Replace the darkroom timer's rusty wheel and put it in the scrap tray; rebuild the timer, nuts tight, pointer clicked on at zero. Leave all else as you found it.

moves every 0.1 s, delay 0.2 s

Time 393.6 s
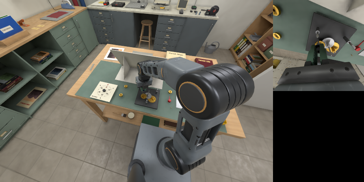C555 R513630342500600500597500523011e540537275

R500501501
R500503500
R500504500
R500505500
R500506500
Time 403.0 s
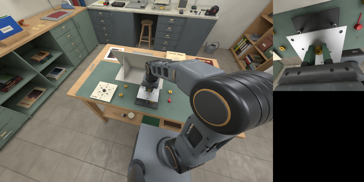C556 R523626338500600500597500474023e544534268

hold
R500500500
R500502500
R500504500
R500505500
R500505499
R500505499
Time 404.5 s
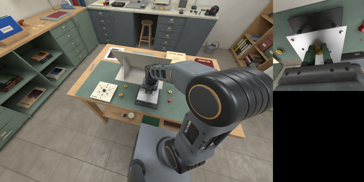C556 R523633338500600500597500474023e543535271

R500505500
R501505499
R501505499
R500505500
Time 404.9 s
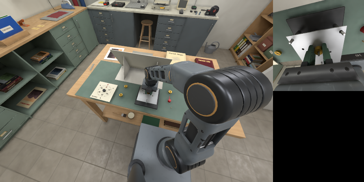C556 R523636338500600500597500474023e543536272

R500505500
R500504500
R500502500
hold
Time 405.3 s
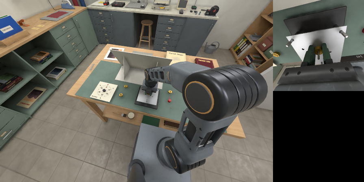C556 R523638338500600500597500474023e542536274

hold
hold
R500500500500500500515
R500501500
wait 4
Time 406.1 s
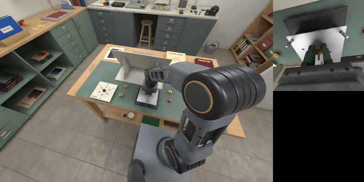C556 R523638338500600500597500474031e542536274

hold
R500493500
R500483500
R499476500
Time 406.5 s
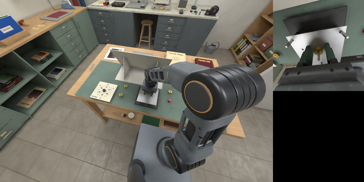C556 R523638338500600500597500474038e542536273

R496476500
R485481503
R469488505
R456495507
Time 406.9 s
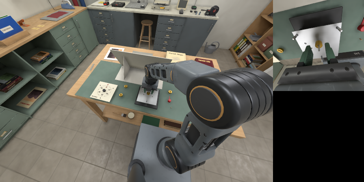C555 R522629338500600500597500474038e543535269

R451501508
R449504508
R448507508
R447508508
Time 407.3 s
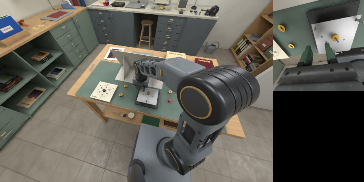C556 R503627341501600500597499474038e536538275

R448509508
R449510507
R449512508501500501500
R449512508
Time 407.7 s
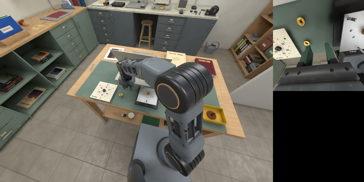C556 R484630343501600499597499474038e527543282

R449512508
R449513508
R449514508
R453514507
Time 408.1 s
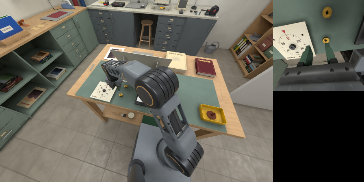C555 R459635347501600500597499474038e511556290

R458514507
R469513505
R482511503
R493507502
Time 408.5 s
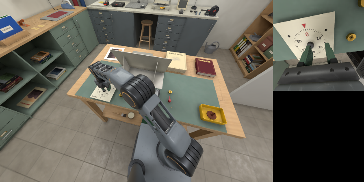C556 R440641349501600500597499474038e500571295

R498503501
hold
R500500500
hold
